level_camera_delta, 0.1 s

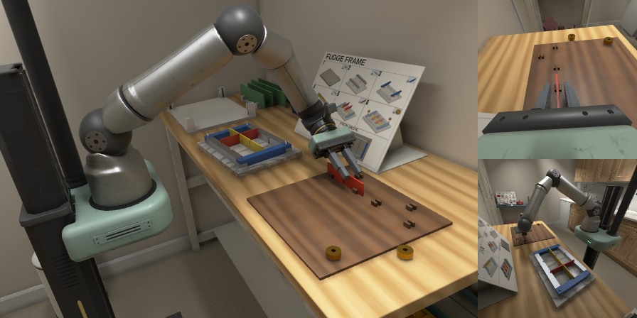R 226 457 841, 31 56 -77, -92 0 -38, 26. Camera 513, -5 42 91, 99 12 0

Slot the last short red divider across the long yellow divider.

R503512495500500500500
